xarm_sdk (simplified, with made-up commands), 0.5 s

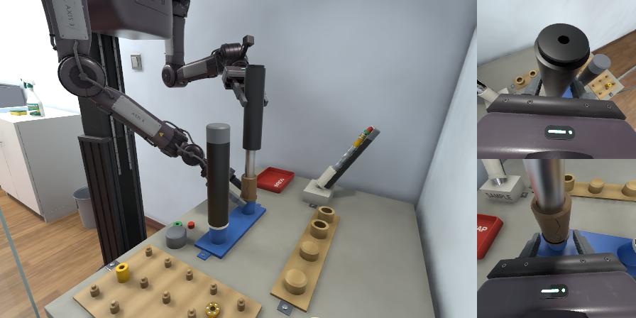R 452 -58 53, 82 3 -57, 3 -100 0, 66. L 467 -60 350, 53 -61 -59, -76 -65 0, 53. Base. Camera 617 -699 420, -27 90 -34, 96 29 3
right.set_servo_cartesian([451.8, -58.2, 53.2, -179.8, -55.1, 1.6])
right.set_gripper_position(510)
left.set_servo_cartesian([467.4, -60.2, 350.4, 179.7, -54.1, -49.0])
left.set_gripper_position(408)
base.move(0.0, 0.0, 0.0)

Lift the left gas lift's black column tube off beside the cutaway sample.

right.set_servo_cartesian([443.2, -58.9, 58.4, -180.0, -55.0, 1.7])
left.set_servo_cartesian([480.9, -50.5, 446.6, 180.2, -53.6, -47.4])
left.set_gripper_position(333)
base.move(-0.1, 0.0, 0.0)
